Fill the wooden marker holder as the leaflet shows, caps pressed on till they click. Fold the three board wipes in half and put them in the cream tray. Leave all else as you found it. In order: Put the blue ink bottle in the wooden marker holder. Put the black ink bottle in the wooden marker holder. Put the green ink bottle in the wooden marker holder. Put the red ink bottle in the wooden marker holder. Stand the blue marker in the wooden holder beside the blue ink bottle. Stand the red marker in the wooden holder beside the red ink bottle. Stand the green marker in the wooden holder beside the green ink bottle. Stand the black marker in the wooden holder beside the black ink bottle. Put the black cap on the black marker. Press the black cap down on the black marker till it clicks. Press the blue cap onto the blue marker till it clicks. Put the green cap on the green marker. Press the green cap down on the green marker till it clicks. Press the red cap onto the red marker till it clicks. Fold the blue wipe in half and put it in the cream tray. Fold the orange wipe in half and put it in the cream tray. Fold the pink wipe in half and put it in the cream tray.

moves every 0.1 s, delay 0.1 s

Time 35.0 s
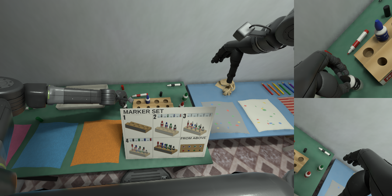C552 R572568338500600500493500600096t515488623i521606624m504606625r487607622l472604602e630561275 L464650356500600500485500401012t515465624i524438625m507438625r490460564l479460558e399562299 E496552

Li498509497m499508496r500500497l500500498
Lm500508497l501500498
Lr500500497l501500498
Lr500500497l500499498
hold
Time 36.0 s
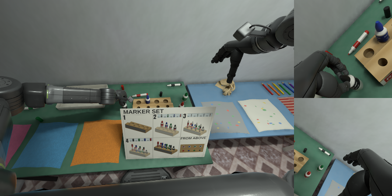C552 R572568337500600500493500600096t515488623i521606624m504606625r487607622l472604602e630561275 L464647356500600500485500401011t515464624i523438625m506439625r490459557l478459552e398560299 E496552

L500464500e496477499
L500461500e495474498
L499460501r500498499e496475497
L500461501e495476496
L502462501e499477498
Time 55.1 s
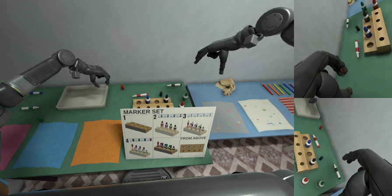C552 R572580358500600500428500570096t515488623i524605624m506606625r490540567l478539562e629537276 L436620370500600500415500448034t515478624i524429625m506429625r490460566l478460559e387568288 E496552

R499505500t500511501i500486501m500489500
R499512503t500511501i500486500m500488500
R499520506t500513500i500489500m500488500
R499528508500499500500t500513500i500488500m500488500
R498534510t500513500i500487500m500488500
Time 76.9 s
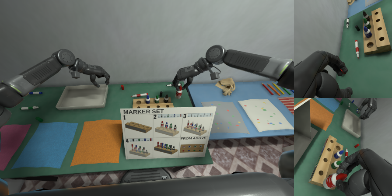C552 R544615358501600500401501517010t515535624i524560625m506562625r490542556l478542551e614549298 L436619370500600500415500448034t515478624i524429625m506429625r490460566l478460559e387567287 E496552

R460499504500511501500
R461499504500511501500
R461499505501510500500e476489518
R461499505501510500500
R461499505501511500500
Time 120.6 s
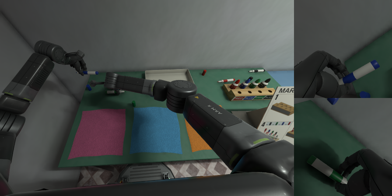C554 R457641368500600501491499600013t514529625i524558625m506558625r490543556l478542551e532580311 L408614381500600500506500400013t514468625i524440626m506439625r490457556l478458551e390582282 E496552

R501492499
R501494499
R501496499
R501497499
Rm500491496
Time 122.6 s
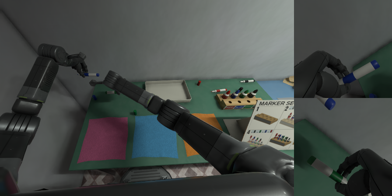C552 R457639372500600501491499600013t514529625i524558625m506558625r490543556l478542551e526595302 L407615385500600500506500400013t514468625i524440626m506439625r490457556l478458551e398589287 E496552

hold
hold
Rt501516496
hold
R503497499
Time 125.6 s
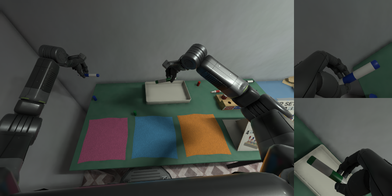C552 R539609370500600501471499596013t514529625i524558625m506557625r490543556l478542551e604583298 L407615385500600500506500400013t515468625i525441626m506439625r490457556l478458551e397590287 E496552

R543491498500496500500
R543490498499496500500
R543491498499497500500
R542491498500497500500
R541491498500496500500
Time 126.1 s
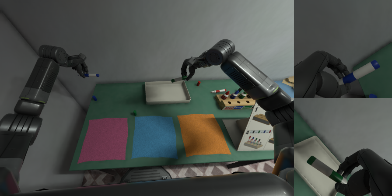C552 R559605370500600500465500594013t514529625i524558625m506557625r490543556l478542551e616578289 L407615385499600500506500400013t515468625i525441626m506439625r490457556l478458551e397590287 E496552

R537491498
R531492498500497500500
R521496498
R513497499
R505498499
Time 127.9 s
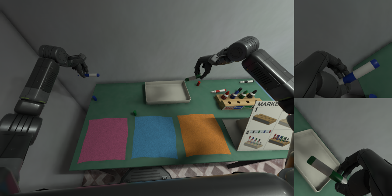C552 R573602370500600500461500592013t514529625i524558625m506557625r490543556l478542551e623573283 L407615385499600500506500400013t516468625i525440626m506439625r490457556l478458551e397590287 E496552

Re507478499
Re506478499
Re505479499
R500498499500499500500e503479501
Re503480500
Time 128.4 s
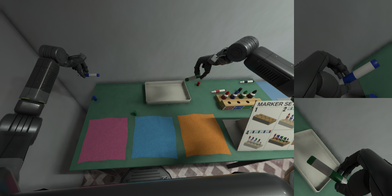C552 R573602370500600500461500592013t514529625i524558625m506557625r490543556l478542551e626562282 L407615385499600500506500400013t516468625i525440626m506439625r490457556l478458551e397590287 E496552

Re502483500
Re501482501
Re502482499
Re501481501
Re501486500
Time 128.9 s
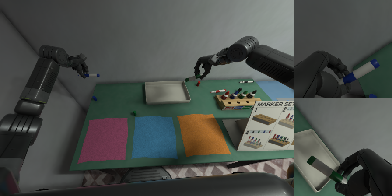C552 R573603370500600500460500592013t514529625i524558625m506557625r490543556l478542551e626553282 L407615385499600500506500400013t516468625i525440626m506439625r490457556l478458551e397590287 E496552

hold
hold
hold
hold
B500497500
B500492500
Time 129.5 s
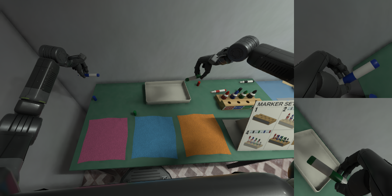C552 R573602370500600500460500592013t514529625i524558625m506557625r490543556l478542551e627551282 L407615385500600500506500400013t516468625i525440626m506439625r490457556l478458551e398590287 E496552

B500485500
B500478500
B500471499
B500465499
B500460499
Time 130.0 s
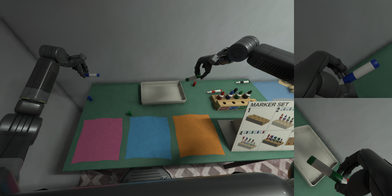C552 R573602370500600500460500592013t514529625i524558625m506557625r490543556l478542551e627551282 L407615385500600500506500400013t516468625i525440626m506439625r490457556l478458551e398590287 E496552

B500455499
B501450499
B501445499
Lt502484495 B500441499
R503500499 B500439499
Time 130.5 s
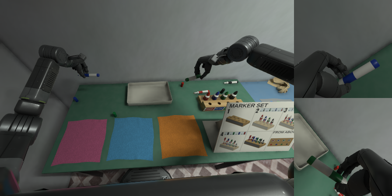C552 R573602370500600500460500592013t514529625i524558625m506557625r490543556l478542551e627551282 L407615385500600500506500400013t516468625i525440626m506439625r490457556l478458551e398590287 E496552

B500436499
B501434499
B501433499
B500433499
B500433498
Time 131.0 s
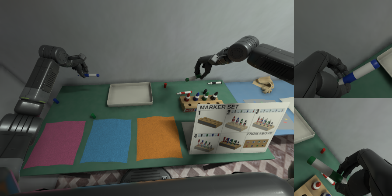C552 R573602369500600500460500592013t514529625i524558625m506557625r490543556l478542551e627551282 L407615385499600500506500400013t515468625i525440626m506439625r490457556l478458551e397590287 E496552

B500434498
B500436499
B500437499
B501440499
B500443499
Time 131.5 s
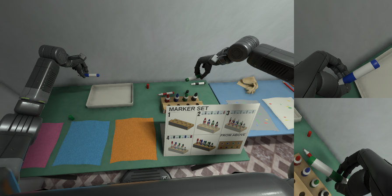C552 R573602370500600500460500592013t514529625i524558625m506557625r490543556l478542551e626551282 L407614385499600500506500400013t515468625i525440626m506439625r490457556l478458551e397590287 E496552

B500448499
B500453499
B501458499
B500463500
B500469500
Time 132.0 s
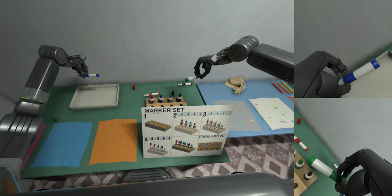C552 R572602369500600500460500592013t514529625i524558625m506557625r490543556l478542551e626551282 L406614385499600500506500400013t515468625i525440626m506439625r490457556l478458551e396590287 E496552

B500476500
B501483499
B500489499
hold
hold
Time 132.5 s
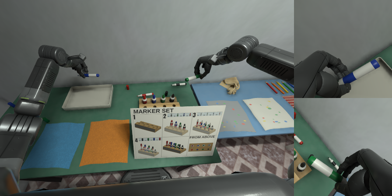C552 R572602369500600500460500592013t514529625i524558625m506557625r490543556l478542551e626551282 L406615385499600500506500400013t515468625i525440626m506439625r490457556l478458551e396590287 E496552

hold
L501499498501501500500
L506499497503503501500
L511499495505505502500
L513499493507507504500
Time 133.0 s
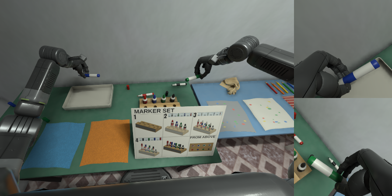C552 R573602369500600500460500592013t514529625i524558625m506557625r490543556l478542551e627551282 L409615385498600504502504400013t515468625i525441626m506439625r490457556l478458551e396591285 E496552

L516499491509509505500
L518499490511511505500
L519500489511512504500
L519500489511512504500
L519500490511512505500
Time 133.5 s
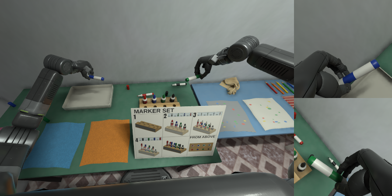C552 R573602370500600500460500592013t514529625i524558625m506557625r490543556l478542551e627551282 L417615381492597521484520403013t515468625i525441626m506439625r490457556l478458551e393597277 E496552

L521500490511512505500
L520500489511511505500
L519500489511511505500
L519500489511512505500
L519500490511512505500
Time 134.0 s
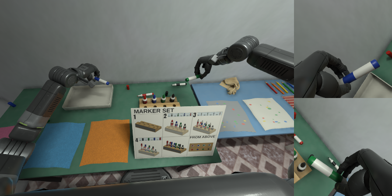C552 R573602370500600500460500592013t514529625i524558625m506557625r490543556l478542551e626551282 L427615377490591541463535414013t515468625i525441626m506439625r490457556l478458551e391601269 E496552

L519501490511512505500
L519501490512512505500
L519501489512512505500
L519500489511511505500
L519500490511511505500
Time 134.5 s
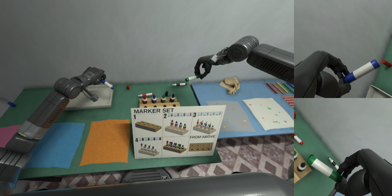C552 R573602370500600500460500592013t514529625i524558625m506557625r490543556l478542551e626551282 L436615373492580560444546431013t515468625i525441626m506439625r490457556l478458551e389603262 E496552

L519501490511512504500
L518501490511512504500
L518501490511512505500
L519500490511512505500
L519501490511512505500
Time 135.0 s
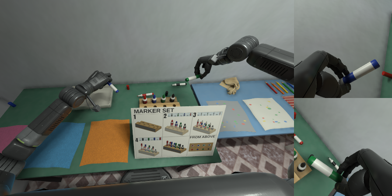C552 R573602370500600500460500592013t514529625i524558625m506557625r490543556l478542551e626551282 L446615370500567574428551453013t515468625i525441626m506439625r490457556l478458551e386603258 E496552

L518501490511511505500
L518501490512511505500
L518500491512512505500
L518500491511512505500
L518500491511512505500
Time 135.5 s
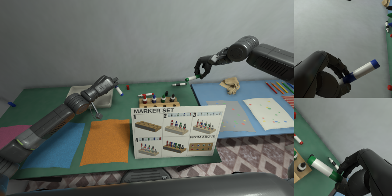C552 R573602370500600500460500592013t514529625i524558625m506557625r490543556l478542551e626551283 L456615366510552585417551478013t515468625i525441626m506439625r490457556l478458551e383599259 E496552

L518501491511512505500
L517501491511512505500
L517501491511512505500
L518501490511512505500
L518501491511512505500
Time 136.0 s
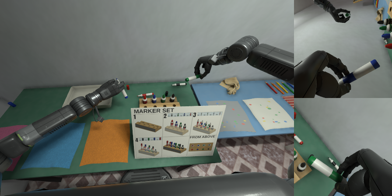C552 R573602370500600500460500592013t514529625i524558625m506557625r490543556l478542551e626551282 L465616362524536590411545505013t515468625i525441626m506439625r490457556l478458551e381593263 E496552

L518501491511512505500
L518500491511512505500
L518500491511511505500
L518500492511511505500
L518501492511512505500
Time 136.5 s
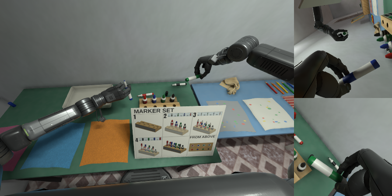C552 R573602370500600500460500592013t514529625i524558625m506557625r490543556l478542551e626551282 L475616358539522590411534530013t515468625i525441626m506439625r490457556l478458551e383590269 E496552

L518501492511512506500
L518500492511512505500
L518500492511512505500
L518500492511512505500
L517500492511511505500
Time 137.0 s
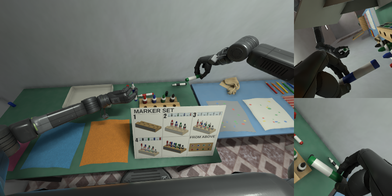C552 R573602370500600500460500592013t514529625i524558625m506557625r490543556l478542551e626551282 L484616354555510583417518553013t515468625i525441626m506439625r490457556l478458551e386588276 E496552

L516500493510510505500
L513500494509509504500
L510499495506507503500
L506499497504505502500
hold
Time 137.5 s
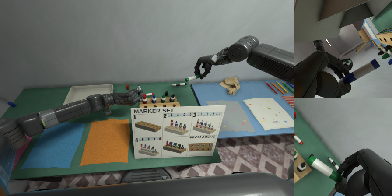C552 R573602370500600500460500592013t514529625i524558625m506557625r490543556l478542551e626551282 L491616352565503576424506565013t515468625i525441626m506439625r490457556l478458551e389587281 E496552

hold
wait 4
L498499499
hold
hold
hold
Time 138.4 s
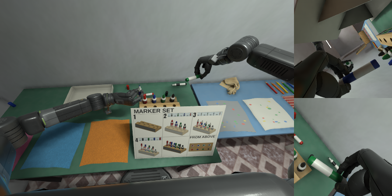C552 R573602370500600500460500592013t514529625i524558625m506557625r490543556l478542551e626551282 L491616352566503575425505566013t515468625i525441626m506439625r490457556l478458551e389587281 E496552

L502500499
L505501500
L510502500
L515503500500500501500
L519504500
L522504501
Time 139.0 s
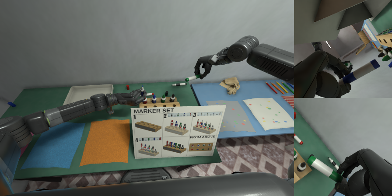C552 R573602370500600500460500592013t514529625i524558625m506557625r490543556l478542551e626551282 L497618352566503575425505566013t515468625i525441626m506439625r490457556l478458551e393589283 E496552

L523505501
L524504501499500501500
L523505500
L523505500
L521507500
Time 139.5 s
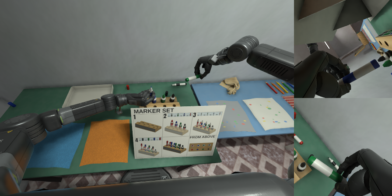C552 R573602370500600500460500592013t514529625i524558625m506557625r490543556l478542551e626551282 L508621353566505575425505566013t515468625i525441626m506439625r490457556l478458551e400593288 E496552

L518509500
L512514500
L507517500e512507503
L502518500e509507501
L501517499
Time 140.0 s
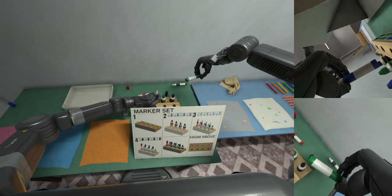C552 R573602370500600500460500592013t514529625i524558625m506557625r490543556l478542551e626551282 L514627354566505575425505566013t515468625i525441626m506439625r490457556l478458551e406596289 E496552

L499514498
L499508498500500501500
L499503499
hold
Lt504484495i497511497m500506498
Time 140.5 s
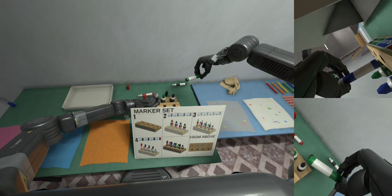C552 R573602370500600500460500592013t514529625i524558625m506557625r490543556l478542551e626551282 L514632354566505575425504566013t515468625i525441626m506439625r490457556l478458551e408598289 E496552

hold
hold
hold
L499499499
L499500498
L500501498
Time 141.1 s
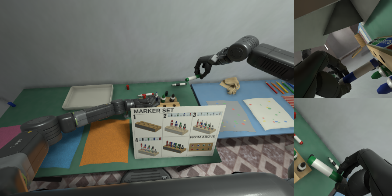C552 R573602370500600500460500592013t514529625i524558625m506557625r490543556l478542551e626551282 L514632354566505575425504566013t516468625i524440626m506440625r490457556l478458551e408599289 E496552

L500502498
L500503498
Rt500516495 L499504498t502484495i498511496
L499504498
L499503499
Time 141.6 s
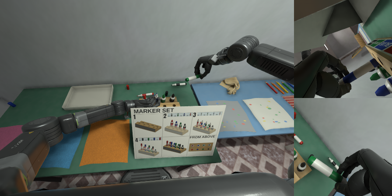C552 R573602370500600500460500592013t514529625i524558625m506557625r490543556l478542551e626551282 L515634353566505575425504566013t516468625i524440626m506440625r490457556l478458551e409600288 E496552

L499503499
L499503499
L499504499
L499499499
L499498499
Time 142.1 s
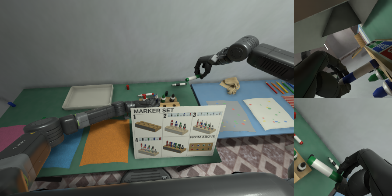C552 R573602370500600500460500592013t514529625i524558625m506557625r490543556l478542551e626551282 L515635353566505575425504566013t515468625i523441626m506440625r490457556l478458551e410600288 E496552

hold
hold
hold
hold
R499499499500499500500
R498500499500497500500 L500498499
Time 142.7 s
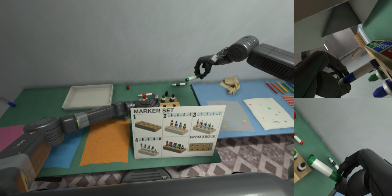C552 R573602370500600500460500592013t514529625i524558625m506557625r490543556l478542551e626551282 L515635353566505575425504566013t515468625i523440626m506440625r490457556l478458551e409600288 E496552

R496502500500494500500 L500497499
R495504500500491500500 L500496499
R494506501500488500500 L499496499
R494506501501487500500
R492506501501486500500
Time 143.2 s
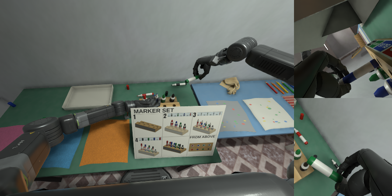C552 R571605370500600500448500585013t514529625i524558625m506557625r490543556l478542551e625553284 L515634353566505575425504566013t515468625i523441626m506440625r490457556l478458551e409600288 E496552

R492507501500486500500
R493507501500486500500
R494507501500487500500
R493506501500486500500
R493507501500486500500
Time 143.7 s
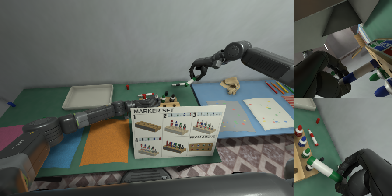C552 R568609371500600500430500571013t514529625i524558625m506557625r490543556l478542551e622555288 L515634353566505575425504566013t515468625i523441626m506440625r490457556l478458551e409600288 E496552

R493507501500487500500 Lt502484495
R494505501501489500500
R496503500500492500500
R497501499500496500500
R498499499500498500500
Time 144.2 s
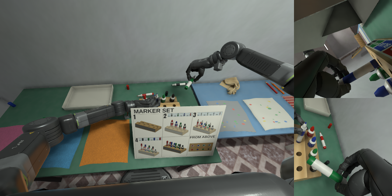C552 R566612372500600500418500557013t514529625i524558625m506557625r490543556l478542551e620558291 L515634353566505575425504566013t515468625i523441626m506440625r490457556l478458551e409600288 E496552

R499499499
hold
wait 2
L498499500
hold
L497498500
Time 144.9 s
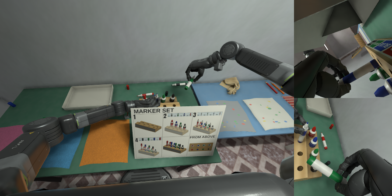C552 R566612372500600500417500556013t514529625i524558625m506557625r490543556l478542551e620558291 L515634353566505575425504566013t515468625i523441626m506440625r490457556l478458551e409600288 E496552

hold
hold
hold
L499500499
L499501499
L499502499
